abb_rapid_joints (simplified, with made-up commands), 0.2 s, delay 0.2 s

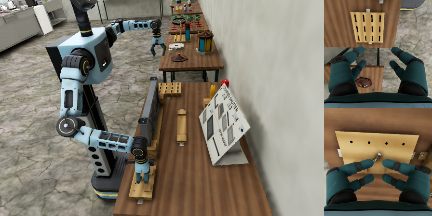R joints -7 48 -4 85 -131 78 86, 362 -459 53, -3 1 -100, -5 100 2, 15, tips 19 -16 109, 19 16 109, -19 16 109, -19 -16 109. L joints 109 98 -107 113 88 -92 16, 365 460 329, 1 1 -100, -100 -1 -1, 57, tips 18 36 131, 19 -37 131, -19 -36 131, -19 36 131. Torso joints 800. Base. Camera 562 -1030 892, -11 80 -59, 99 9 -8
T_ROB_R: MoveAbsJ [-6.8,47.9,-4.4,85.2,-131.0,78.4,86.2], v10, fine, tool0;
T_ROB_R: g_MoveTo 15.4;
T_ROB_R: Set_thumb [18.5,-15.8,109.4];
T_ROB_R: Set_index [18.6,15.8,109.3];
T_ROB_R: Set_middle [-18.6,16.1,109.4];
T_ROB_R: Set_ring [-18.6,-15.9,109.2];
T_ROB_L: MoveAbsJ [109.2,98.3,-107.2,113.2,87.7,-92.1,15.6], v10, fine, tool0;
T_ROB_L: g_MoveTo 56.6;
T_ROB_L: Set_thumb [18.2,36.3,131.1];
T_ROB_L: Set_index [18.6,-36.5,131.3];
T_ROB_L: Set_middle [-18.6,-36.4,131.1];
T_ROB_L: Set_ring [-18.6,36.3,130.9];
Set_torso [800.4];
Set_base [0.0,0.0,0.0];

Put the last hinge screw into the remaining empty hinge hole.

T_ROB_R: MoveAbsJ [-7.7,50.8,-7.4,87.1,-128.9,75.5,69.4], v60, fine, tool0;
T_ROB_R: g_MoveTo 15.7;
T_ROB_R: Set_thumb [18.5,-15.8,108.6];
T_ROB_R: Set_index [18.6,16.1,109.5];
T_ROB_R: Set_middle [-18.6,16.3,109.6];
T_ROB_R: Set_ring [-18.6,-16.1,109.4];
T_ROB_L: g_MoveTo 57.0;
T_ROB_L: Set_thumb [18.2,36.9,131.2];
T_ROB_L: Set_index [18.6,-36.9,131.3];
T_ROB_L: Set_middle [-18.6,-37.1,131.0];
T_ROB_L: Set_ring [-18.6,36.7,131.0];
Set_base [0.0,-0.1,0.0];
